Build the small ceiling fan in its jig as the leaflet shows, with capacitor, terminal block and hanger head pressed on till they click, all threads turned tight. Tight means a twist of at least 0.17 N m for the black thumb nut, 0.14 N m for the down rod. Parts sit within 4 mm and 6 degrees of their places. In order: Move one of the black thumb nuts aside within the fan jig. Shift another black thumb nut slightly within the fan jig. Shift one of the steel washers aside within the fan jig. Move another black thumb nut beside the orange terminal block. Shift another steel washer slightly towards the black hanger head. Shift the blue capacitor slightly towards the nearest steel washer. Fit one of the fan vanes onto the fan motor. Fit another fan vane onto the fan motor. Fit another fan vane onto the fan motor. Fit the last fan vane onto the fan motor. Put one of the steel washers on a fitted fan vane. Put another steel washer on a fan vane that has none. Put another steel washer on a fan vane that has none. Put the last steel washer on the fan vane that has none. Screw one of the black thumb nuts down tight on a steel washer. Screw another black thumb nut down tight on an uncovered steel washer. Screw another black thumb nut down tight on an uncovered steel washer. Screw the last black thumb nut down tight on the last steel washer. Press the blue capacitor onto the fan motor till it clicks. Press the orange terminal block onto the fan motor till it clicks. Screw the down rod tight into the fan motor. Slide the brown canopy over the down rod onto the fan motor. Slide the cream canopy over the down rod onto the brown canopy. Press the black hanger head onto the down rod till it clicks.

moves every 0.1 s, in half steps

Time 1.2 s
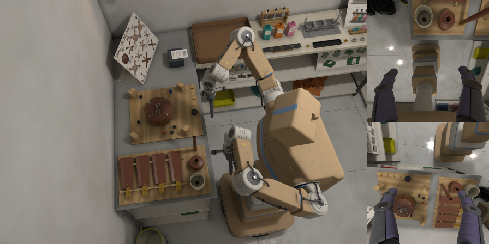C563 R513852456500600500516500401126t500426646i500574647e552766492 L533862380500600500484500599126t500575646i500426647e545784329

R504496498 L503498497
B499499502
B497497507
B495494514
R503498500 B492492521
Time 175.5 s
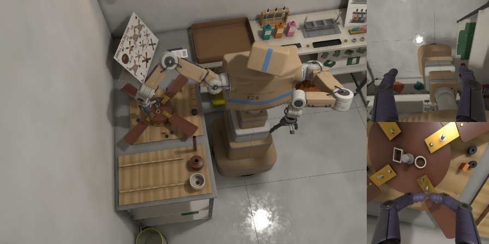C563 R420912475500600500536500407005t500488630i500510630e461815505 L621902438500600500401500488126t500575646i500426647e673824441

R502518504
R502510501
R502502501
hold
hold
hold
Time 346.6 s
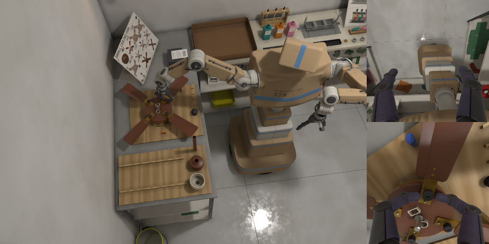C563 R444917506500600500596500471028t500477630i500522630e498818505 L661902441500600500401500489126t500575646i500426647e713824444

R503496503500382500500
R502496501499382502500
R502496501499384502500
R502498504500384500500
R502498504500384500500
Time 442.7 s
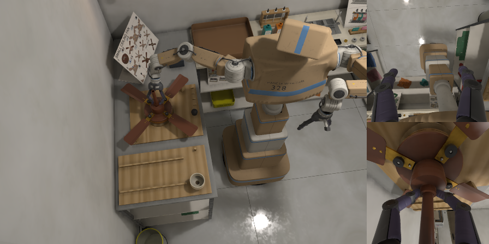C563 R432903492493587452599500486029t500477645i500523646e487813515 L644849417500600500401500489126t500575646i500426647e696772421

Rt500514495i500479493e500494500
R503498500t500506498i500490497
Rt500499500i500501500
R503494503t500498500i500502500
R504488511t500496500i500504500
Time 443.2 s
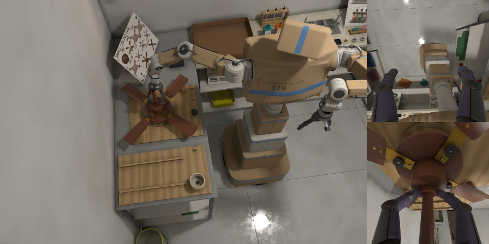C563 R432902492493587452599500486034t500475646i500526646e487812516 L644849417500600500401500489126t500575646i500426647e696772421

R506482521t500487500i500513500
R508472536t500475500i500524500
R510462549t500471500i500531500
R511454557t500478500i500523500
R512452556
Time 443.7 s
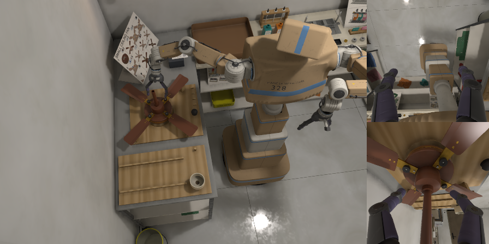C563 R434894504493587452599500486099t500442646i500558647e489806519 L644849417500600500401500489126t500575646i500426647e696772421

R522470530500502500500
R522490506504502501500e523468525
R533498486504502501500e521436521
R566496464504504498500e516402506
R597494444505510497500e512396492
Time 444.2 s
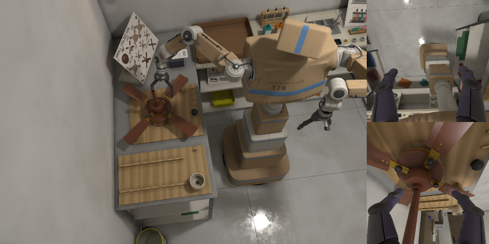C563 R445892501492590456599501483103t500440646i500560646e494791524 L644849417500600500401500489126t500575646i500426647e696772421

R610496429507512498500e506412478
R612498420508512499500e490424460
R610500413510512498500e473440439
R607500405510514495500e459456422
R598502400510514495500e458480423
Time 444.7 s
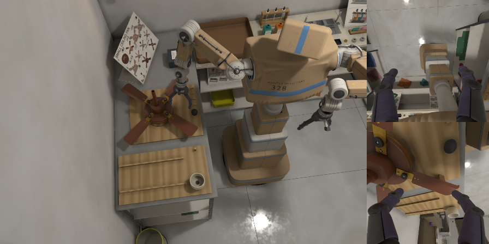C563 R473892478489593466596501471103t500440646i500560646e490772511 L644849417500600500401500489126t500575646i500426647e696772421

R594502396511514494500e458500429
R586502389512512495500
R577504384512512495500
R566506379512514495500e448544383
R554506380511514494500e459560389
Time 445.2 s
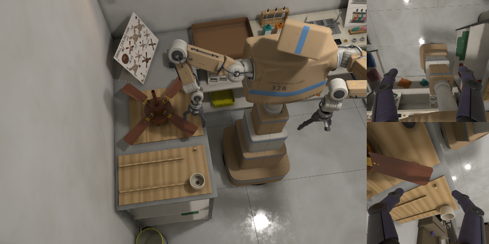C563 R493894447491597479591500459104t500440646i500560646e477776487 L644849417500600500401500489126t500575646i500426647e696772421

R544506371510512495500e467582386
R532508366511514496500e478604385
R521508364511516496500e493616396
R510508360511516496500
R503510362511514496500
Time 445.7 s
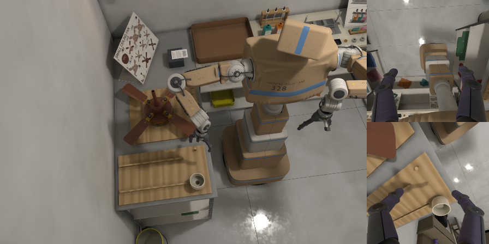C563 R499897411494599489586500449104t500440646i500560646e473803458 L644849417500600500401500489126t500575646i500426647e696772421

R498514365511514494500
R492520366511514494500e555562389
R487524372510512495500e567530381
R481526385505510497500e572508387
R478530407504508498500e577500403
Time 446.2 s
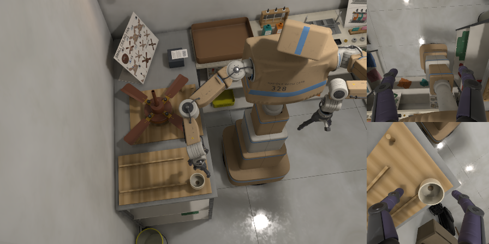C563 R496905378500600500580500440104t500440646i500560646e488816429 L644849417500600500401500489126t500575646i500426647e696771421

R480526432500506500500e571502421
R485518460
R491508486497502503500
hold
R496496502
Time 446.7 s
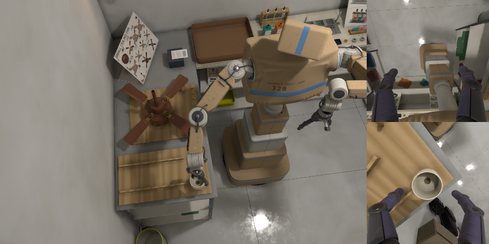C563 R494909370500600500578500438104t500440646i500560646e498817419 L644849417500600500401500489126t500575646i500426647e696771421

hold
hold
hold
R502496504
R502496507
hold
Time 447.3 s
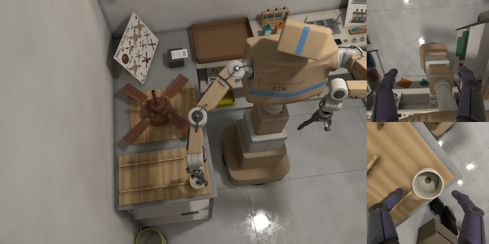C563 R493909370500600500578500438104t500440646i500560646e498817419 L644849417500600500401500489126t500575646i500426647e696771421

hold
hold
R505516504
R505534504
R503544503
R502542504
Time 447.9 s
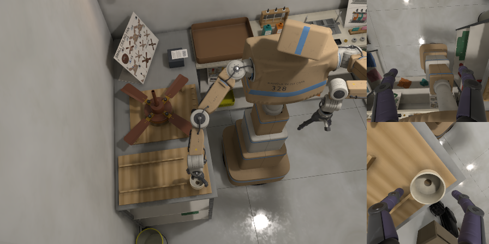C563 R493916370500600500578500438104t500440646i500560646e501821417 L644849417500600500401500489126t500575646i500426647e696771421

R503534505
R502520504
R502506504
hold
R503496505
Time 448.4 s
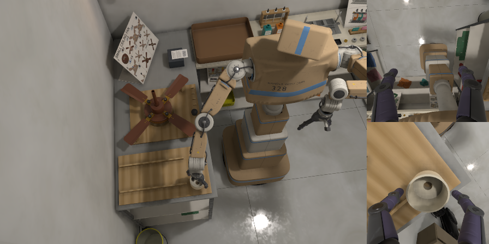C563 R493922370500600500578500438104t500440646i500560646e505824416 L644849417500600500401500489126t500575646i500426647e696771421

hold
Rt500509500i500494500
hold
Rt500506500i500494500
Rt500501500i500494500
Rt500499500i500494500
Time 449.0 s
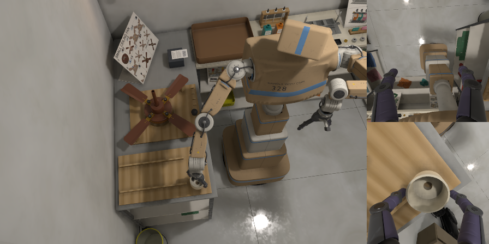C563 R493922370500600500578500438087t500448646i500552646e505825416 L644849417500600500401500489126t500575646i500426647e696771421

Rt500501500i500494500
Rt500503500i500494500
Rt500504500i500494500
Rt500499500i500498500
Rt500506500i500489500
Rt500514500i500479499
Rt500519499i500473497
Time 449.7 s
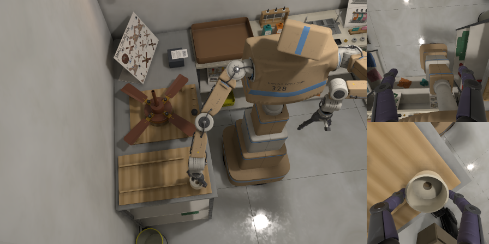C563 R493922370500600500578500438080t500450646i500546646e505825416 L644849417500600500401500489126t500575646i500426647e696771421

hold
Rt500520499i500472496
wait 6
R505496507
hold
hold
hold
R503484505
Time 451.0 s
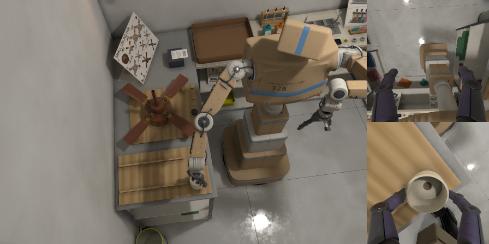C563 R493922370500600500578500438079t500450646i500546646e505825416 L644849417500600500401500489126t500575646i500426647e696771421

R503472505
R503462505
R499458513
R479470545500504500500
R456486581500510500500
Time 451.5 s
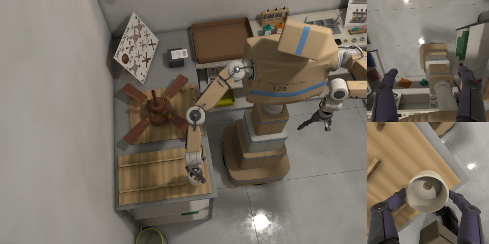C563 R490914376499600500577501436079t500450646i500546646e495820422 L644849417500600500401500489126t500575646i500426647e696771421

R442496603501512498500
R438498610501514498500
R438496610501514498500
R437496615501514498500
R437496612500514500500
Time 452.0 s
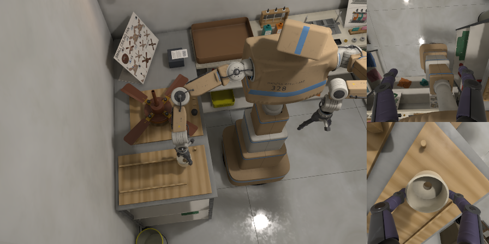C563 R473914405499600501568501427079t500450646i500546646e477813447 L644849417500600500401500489126t500575646i500426647e696771421

R436496609500514500500
R440496602501512498500
R449496591501510498500
R461496572500508500500
R472494550500506500500
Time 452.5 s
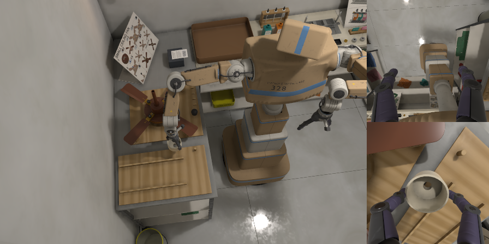C563 R459914429500600501561501421079t500450646i500546646e472802462 L644849417500600500401500489126t500575646i500426647e696772421

R486496528
R496496510
R502496504
hold
B500501500
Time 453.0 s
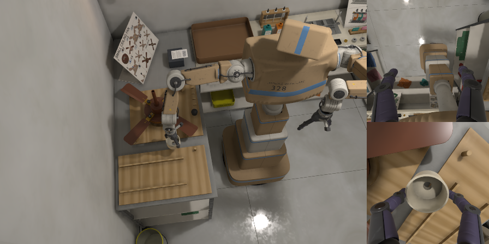C563 R458914431500600501560501420079t500450646i500546646e472801463 L644849417500600500401500489126t500575646i500426647e696772421

B500509500
B501520500
B501526500
B501521500
hold
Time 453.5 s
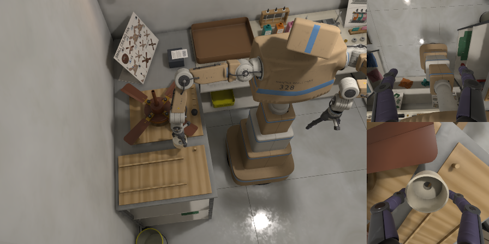C563 R469913431499600501560501420079t500450646i500546646e481801464 L656850418499600500401499489126t500575646i500426647e706772422

hold
hold
hold
hold
hold
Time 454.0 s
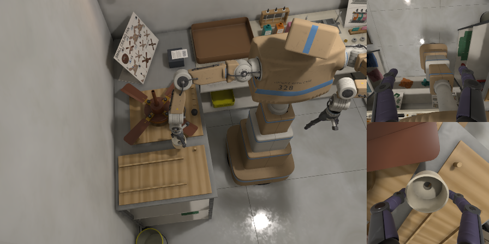C563 R467914431500600501560501420079t500450646i500546646e481801464 L653849418500600500401500489126t500575646i500426647e706771422

hold
hold
hold
hold
R503470503
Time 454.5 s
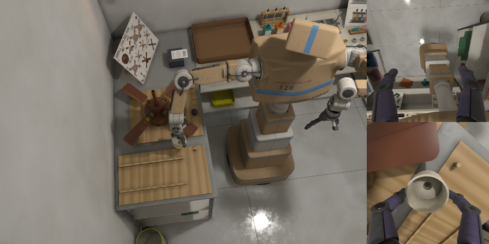C563 R467914431500600501560501420079t500450646i500546646e481801464 L653849418500600500401500489126t500575646i500426647e705771422

R502438504
R497406513500496500500
R492380522500492500500
R483370535500488500500
R474366549501482498500
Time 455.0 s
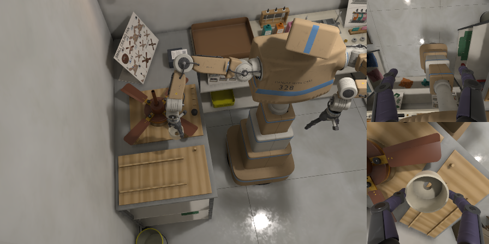C563 R464886437499600501565501424079t500450646i500546646e483785475 L653849418500600500401500489126t500575646i500426647e706772422

R465374565501476498500
R454380580501470498500
R448398593501466498500
R442412603500462500500
R438428608500460500500
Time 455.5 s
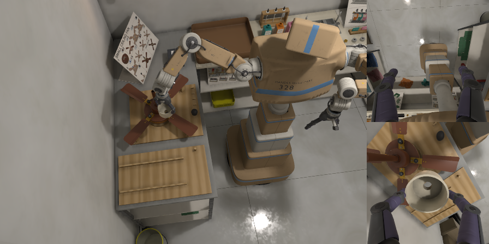C563 R450858460499600500585501448079t500450646i500546646e492766489 L653849418500600500401500489126t500575646i500426647e706772422

R434440612502458501500
R434454615502456501500
R435466614502458501500
R443478599502464501500
R458488575502472501500
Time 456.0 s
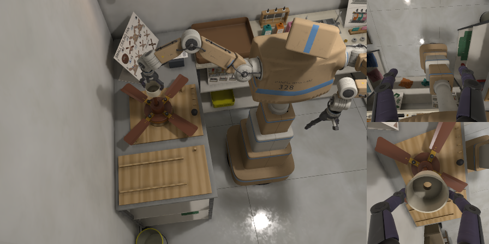C563 R434849488499600500598501481079t500450646i500546646e493763489 L653849418500600500401500489126t500575646i500426647e706772422

R477498544500484503500
R495506514500494503500
hold
hold
hold
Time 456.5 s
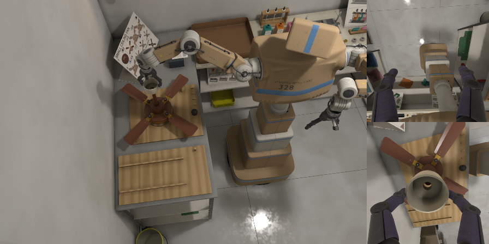C563 R432850491498600500599502486079t500450646i500546646e492765489 L653849418500600500401500489126t500575646i500426647e706772422

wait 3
R503498500
hold
hold
R503498503
hold
R503498503
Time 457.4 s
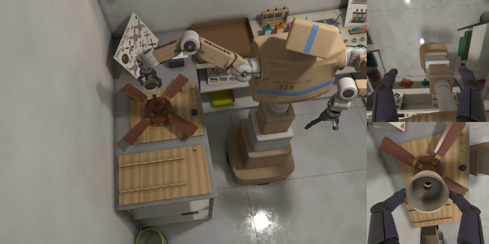C563 R432851491498600500599502486079t500450646i500546646e492765489 L653849418500600500401500489126t500575646i500426647e706772422

R503502505
R505506507
R503506505
R503506503
R503508503
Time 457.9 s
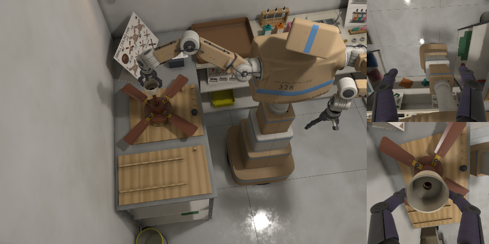C563 R432853491498600500599502486079t500450646i500546646e492766490 L653849418500600500401500489126t500575646i500426647e706772422

R503510503
R503508503
R503508503
R503508503
hold
